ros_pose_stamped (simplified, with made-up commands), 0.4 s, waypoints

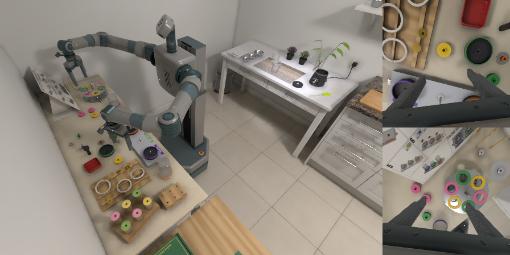R 582 -456 208, 0 0 -100, -78 -62 0, 108. L 600 204 92, -1 0 -100, 40 -92 -1, 114. Base. Camera 763 1060 1048, -44 -53 -72, -77 63 0
right_pose: {position: {x: 0.5822, y: -0.4564, z: 0.2080}, orientation: {x: 0.900, y: -0.436, z: 0.000, w: 0.000}}
right_gripper: {position: 0.1079}
left_pose: {position: {x: 0.5998, y: 0.2041, z: 0.0918}, orientation: {x: -0.979, y: -0.204, z: 0.005, w: 0.003}}
left_gripper: {position: 0.1144}
base: {forward: 0.0000, left: 0.0000, turn_left: 0.000}

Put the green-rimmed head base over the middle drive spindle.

right_pose: {position: {x: 0.5822, y: -0.4568, z: 0.2078}, orientation: {x: 0.900, y: -0.436, z: 0.000, w: 0.000}}
left_pose: {position: {x: 0.6875, y: 0.1109, z: 0.0564}, orientation: {x: -0.974, y: -0.226, z: 0.000, w: 0.000}}
base: {forward: -0.0001, left: 0.0000, turn_left: 0.000}
